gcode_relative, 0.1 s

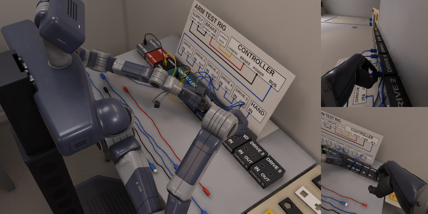R 384 -339 313, 0 34 -94, 100 1 0, 15, tips 15 26 124, 15 68 125, 7 43 74, -10 41 66, -22 39 60. L 554 -66 62, 76 -13 -64, 0 98 -21, 1, tips 11 -38 122, 15 -61 126, 7 -46 63, -10 -43 56, -22 -42 50. Base. Camera -115 -774 1117, 35 57 -74, 85 -53 0

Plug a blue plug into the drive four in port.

T2 G91 G1 X0.0 Y0.1 Z-0.3 A0.0 B0.0 C0.0 S0.0
